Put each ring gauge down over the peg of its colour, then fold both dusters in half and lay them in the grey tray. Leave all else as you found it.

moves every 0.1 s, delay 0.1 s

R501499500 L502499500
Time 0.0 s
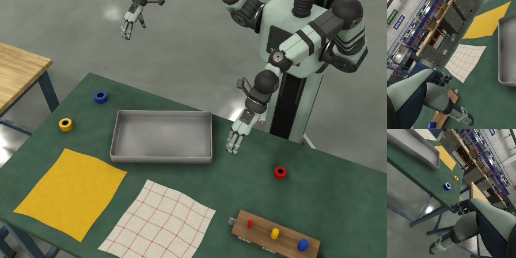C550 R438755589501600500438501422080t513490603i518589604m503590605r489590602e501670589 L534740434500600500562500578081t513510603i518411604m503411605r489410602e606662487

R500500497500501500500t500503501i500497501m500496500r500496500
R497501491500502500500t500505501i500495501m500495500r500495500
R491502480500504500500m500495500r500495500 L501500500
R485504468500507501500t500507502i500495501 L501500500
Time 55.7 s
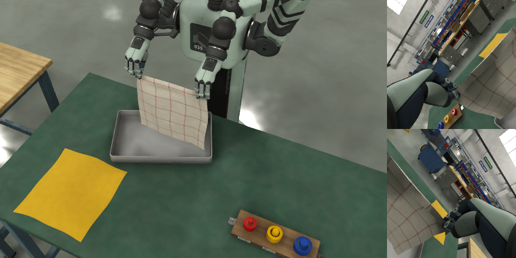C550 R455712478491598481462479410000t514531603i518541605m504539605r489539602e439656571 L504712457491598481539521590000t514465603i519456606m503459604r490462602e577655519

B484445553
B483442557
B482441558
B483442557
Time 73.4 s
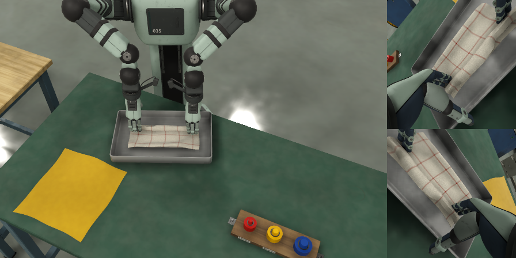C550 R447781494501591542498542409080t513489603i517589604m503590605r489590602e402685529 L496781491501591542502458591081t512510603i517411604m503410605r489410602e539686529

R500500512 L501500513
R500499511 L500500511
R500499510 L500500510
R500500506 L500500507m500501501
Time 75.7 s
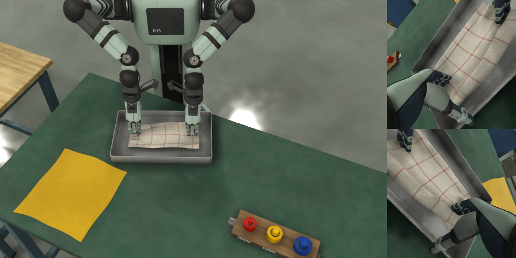C550 R447781491501591542498542409080t513489603i517589604m503589605r489590602e403686528 L496781488501591542502458591081t512510603i517411604m503413606r489410602e537686529

R500500498 L500501498
hold
Lm500493499
hold
Rm500503500
R500499500t500502500i500498500m500499500r500498500
R500495498t500505501i500495501m500494500r500495500 Lm500493499
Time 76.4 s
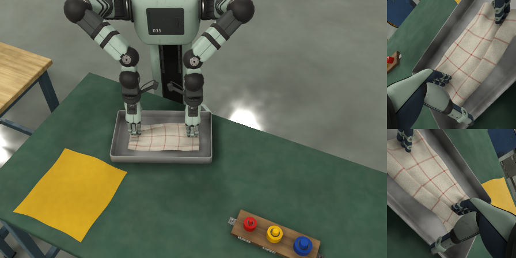C550 R447781490501591542498542409080t513489603i517589604m503590605r489590602e404686528 L496781487501591542502458591081t512510603i517411604m503411605r489410602e537687528

R500491496499499500500t500508501i500492501m500491500r500492500
R500489494497499500500t500510501i500491501m500489500r500490500e499498502
R500489493495500500500t500511500i500490500m500489500r500490500e499499501
R500493494494500500500t500511500i500490500m500489500r500489500
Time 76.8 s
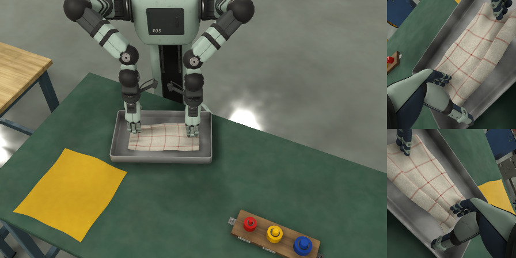C550 R447778488501592540499540408071t513498604i517581605m503581605r489581602e404685529 L496781487501591542502458591081t512510603i517411604m503411605r489410602e537687528

R501497497494500500500t500511500i500489500m500489500r500489500
R501500499493500500500t500506500i500497500m500498500r500494500
R500501498492500500500t501519497i500490499m500495499r500495500 Lm501493498
R500503497490500500500t500501500i500498500m500498500r500499500
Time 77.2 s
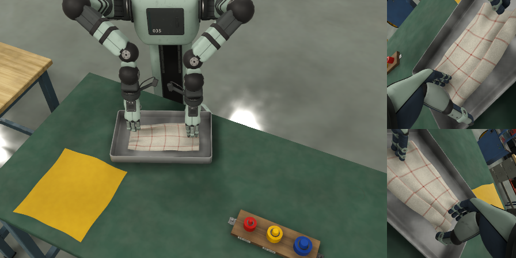C550 R447777485501595531499531405046t513510605i517569605m504569605r489569602e403684530 L496781487501591542502458591081t512510603i517411604m503410605r489410602e537687528

R500504496488500500500t500504500i500496500m500497500r500498500
R501504496488500500500t499494501i500501500
R501504497488500500500m500499500
R500504498489500501500 Lm500494499
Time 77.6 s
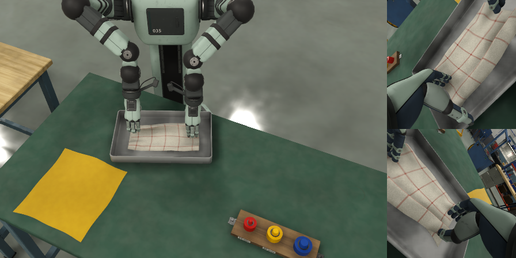C550 R447778483501599515498515401037t513516604i517565605m504567605r489567603e403684530 L496781487501591542501458591081t512510603i517411604m504410605r489410602e537687528

R500504498490500501500t500499500
R500505498492500500500
R500507499495500500500
R500510500 Lm500495500
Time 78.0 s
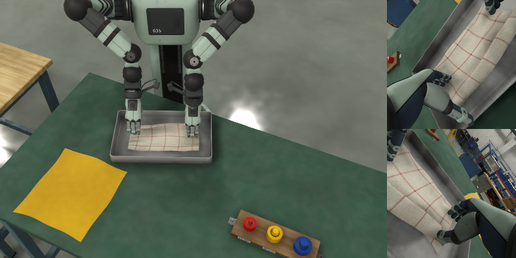C550 R447780481500600500498500400040t512513604i517566605m504566605r489566603e404685529 L496781487501591542502458591081t512510603i517411604m504409605r489410602e537687528

R500513500
R500511500
R500509501
R500505501 Lm500495499
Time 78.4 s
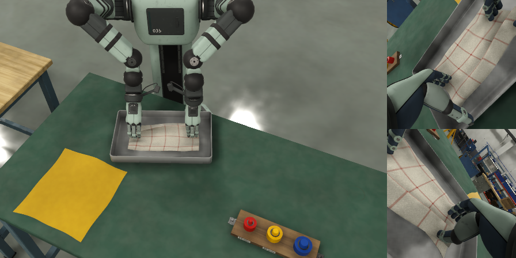C550 R447785481500600498498498400040t512513604i517566605m504566605r489566603e406688527 L496781487501591542502458591081t512510603i517411604m503410605r489410602e537686528

R500502501
hold
Lm500496499
hold
Lm500496499
Rt501497500i500502500m500502500r500502500
R500503501t501493500i500505500m500505500r500505500
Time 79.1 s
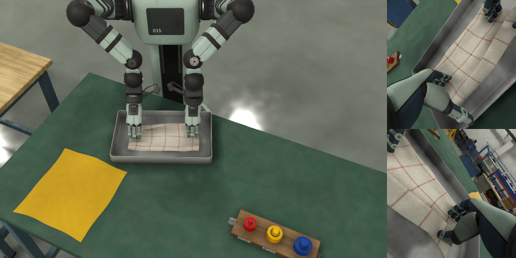C550 R447786481500600498498498400040t512513604i517566605m504566605r489566603e406689526 L496781487501591542502458591081t512510603i517411604m503410605r489410602e537687528

Rt501488500i500509500m500508500r500508500 Lm500497500
R500503501t501483500i500510500m500510500r500510500 L500501499
R500503500t502478499i500511500m500511500r500511500 L500501497
Rt502477497i500509500m500509500r500509499 L500501496
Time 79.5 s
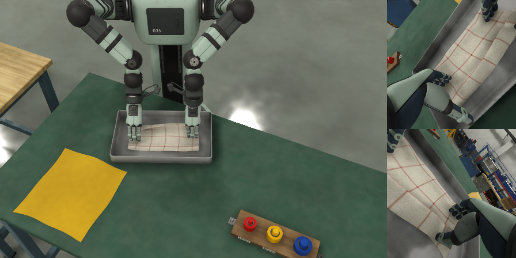C550 R447786480500600498498498400058t512506605i517576605m504576605r489576603e406689526 L496781486501591542502458591081t512510603i517411604m503411606r489410602e536687528

R499503501t502481496 L500501496
R499502499499500500500 L500501497m500494499
Rt500497499m500503500r500501500 L500501497
R500501498t499508502 L500501496
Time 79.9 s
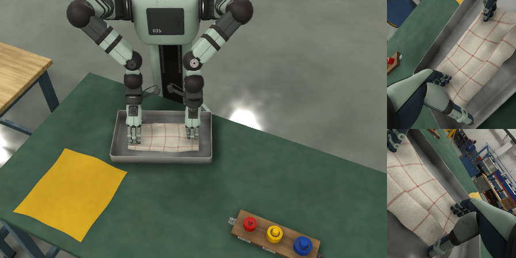C550 R447787480500600497498497400080t514484601i517583605m504581605r489583602e406689526 L496781485501591542502458591081t512510603i517411604m503412606r489410602e536687528

R500501498t498511503m500503500 L500501495m500493498
R500501498m500503500 L500501496
R500501498t499507502m500504501 L500501496
R499501498t499506502 L500501495
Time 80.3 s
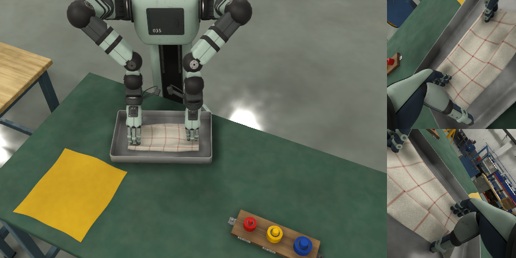C550 R447787479500600497498497400079t513492603i517583605m504583605r489584602e406690526 L496781483501591542502458591081t512510603i517411604m503411605r489410602e535688527

R499501498t500506501 L500501496m500494499
R499501498t500507501 L500501497
Rt500506501i500498500r500499500 L500501498
Rt500510502i500494501m500498500r500495500
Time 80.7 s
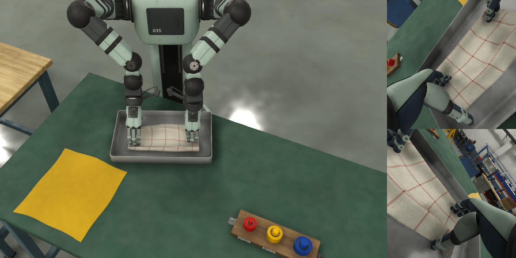C550 R447787478500600497498497400076t513496604i517583605m504584606r489584602e406690526 L496781481501591542502458591081t512510603i517411604m503410605r489410602e534688527

R500501500t500514502i500491501m500495500r500494500
Rt500510502i500495501m500496500
Rt500505501i500499500m500498500
Rt500502500i500502500r500498500
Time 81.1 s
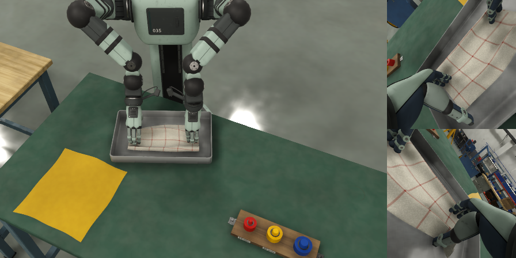C550 R447786478500600497498497400066t512500606i517576606m504581605r489578602e406690526 L496781481501591542502458591081t512510603i517411604m503410605r489410602e534689527

Rt500500499i500503500 Lm500495500
R499499502m500501500 L500499501
R499497504t501500500 L500497501
R500494506t500499500i500500499 L500494501
R501491507r500499500 L500489501m500497499
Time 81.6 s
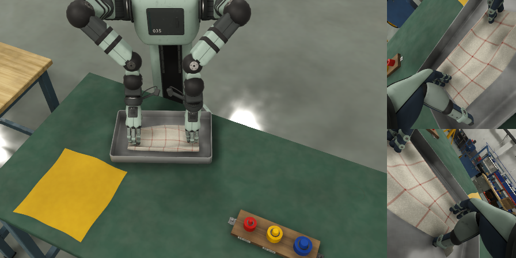C550 R447786478500600497498497400068t512499605i517579606m504582605r489576602e406689526 L496781480501591542502458591081t512510603i517411604m503408605r489410602e534688527

R500488507t500497500i500505500m500501500r500507500 L500485501497500500500m500502500
R500486506i500505500 L500483502494500500500m500505500
R500481503e494492506 L500483501491500501500
R500479501 L500487501488500501500e511493507
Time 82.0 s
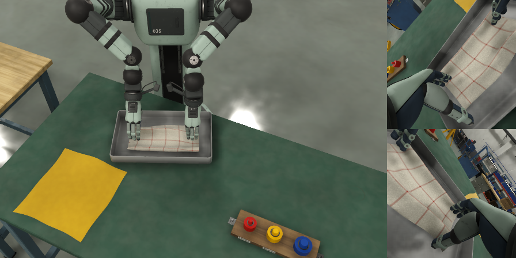C550 R447782481500600497498497400074t513496605i518583606m504583606r489581602e405685528 L496775480501592538502462592081t512510603i517411604m503408605r489410602e535684529

R501481499 L500490501488500500500e509495506
R501484498 L501491500489500500500
R500489498 L501494500492500500500
R499494500 L500496501495500500500
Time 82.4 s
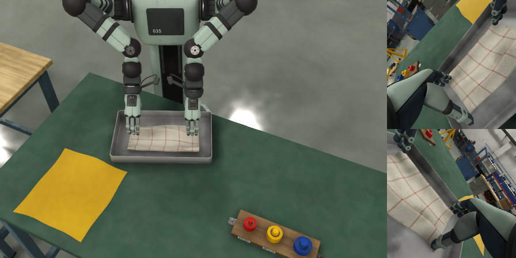C550 R447773480500600497498497400074t513496605i518583606m504583606r489583602e403681532 L496771480500598522502478598081t512510603i517411604m503410605r489410602e539681533

hold
hold
R501500501
hold
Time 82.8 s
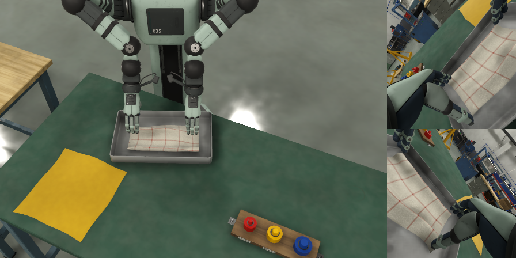C550 R447772480500600497498497400074t513496605i518583606m504583606r489583602e403681532 L496770479500599517502483598081t512510603i517411604m503410605r489410602e540680534

hold
hold
R499494500t500502500i500497500m500497500r500496500 L499499495499501500500t500497501i500503501m500505500r500503500
R497488497t500503500i500496500m500496500r500494500 L497498487497502500500t500494501i500507501m500508500r500507500
R492484489499503500500t500503500i500496500m500496500 L495496475494503501500t500491501i500509501m500510500r500509500
